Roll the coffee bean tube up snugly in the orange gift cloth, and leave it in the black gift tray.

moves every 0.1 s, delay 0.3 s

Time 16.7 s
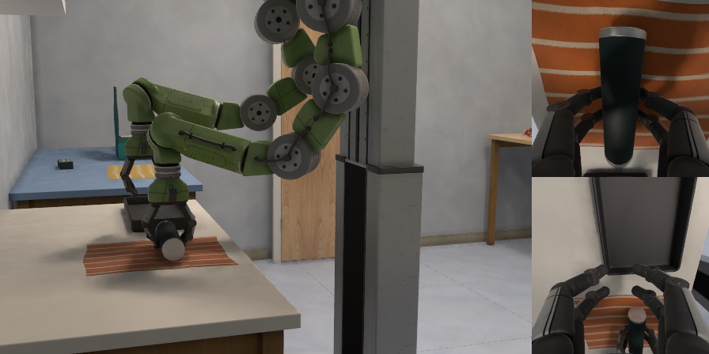C509 R419576670500600500597500523033t518475646i518525647m482525647r482475646e495524677 L444597615500600500403500475042t518529646i518471646m482471646r482529646e516543589

Lt500490498i500515497m500514497r500486497
Lt500497499i500505499m500505499r500495499
L501499499t500501500i500499500m500499500r500501500
Lt500501500i500499500m500499500r500501500
Lt500501500i500498500m500499500r500501500
Lt500502500i500498500m500498500r500502500
Lt500506500i500495500m500495500r500506500
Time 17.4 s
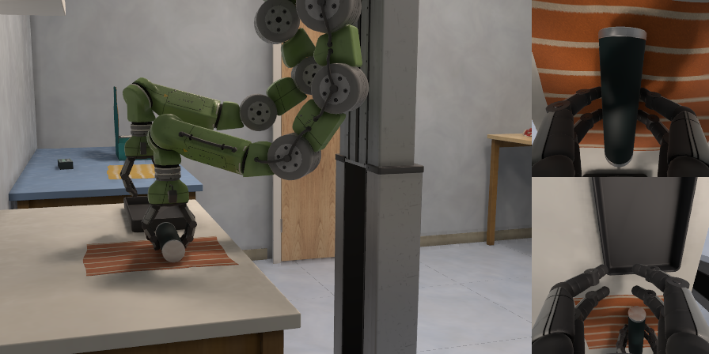C509 R419576670500600500597500523033t518475646i518525647m482525647r482475646e495524677 L444597614500600500403500475047t518531646i518468646m482468646r482531646e516543589

Lt500508500i500493500m500492500r500508500
Lt500506500m500494500r500506500
Li500497500
hold
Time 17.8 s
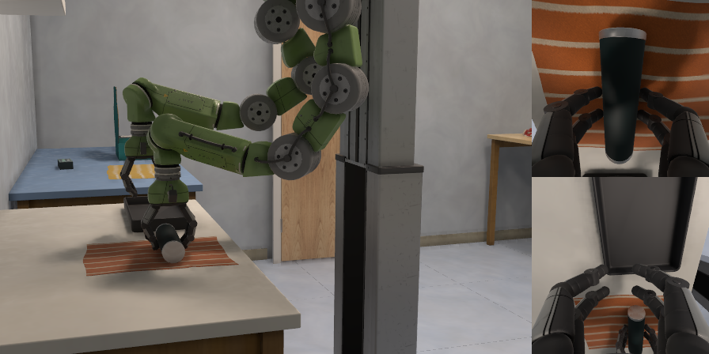C509 R419576670500600500597500523033t518475646i518525647m482525647r482475646e495524677 L444596614500600500403500475059t518538646i518463646m482463646r482537646e516543589

hold
hold
hold
Re499506500 Le500499500
